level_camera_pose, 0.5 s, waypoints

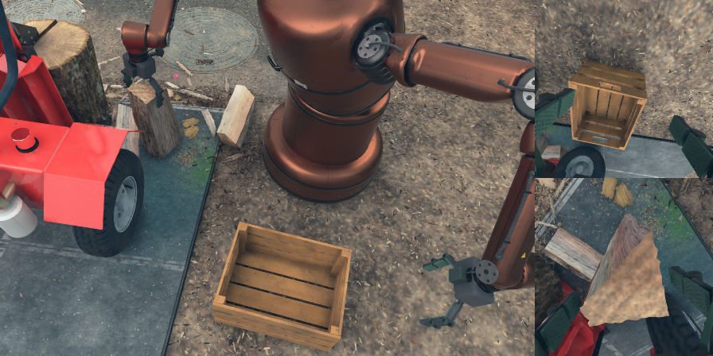R -378 1035 1067, -8 100 2, 84 7 -53, 130. L 485 972 327, -34 93 10, -27 0 -96, 138. Camera 1416, 6 82 57, 100 -7 0
R405759517492600502584507447130 L621743332466593510473500404138

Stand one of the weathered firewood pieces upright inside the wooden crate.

R405768517492600502584508447130
